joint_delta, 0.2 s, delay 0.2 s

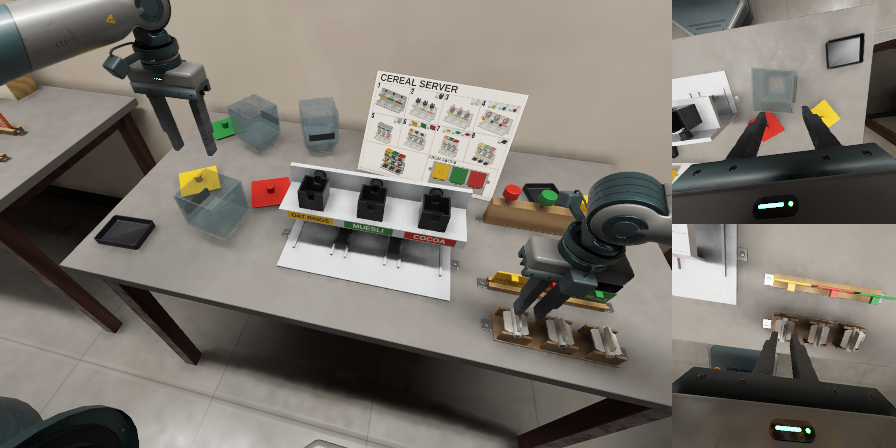R joints 98 51 -114 125 -96 73 74, 484 -253 94, 0 0 -100, 1 -100 0, 23. L joints 99 60 -93 91 -86 95 31, 619 450 234, 0 0 -100, -1 100 0, 66. Torso joints 653. Base. Camera 131 19 636, 64 16 -75, 24 -97 0

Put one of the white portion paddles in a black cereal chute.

R452490481481446470509500 L496501499502497495501500 T505 B500500500
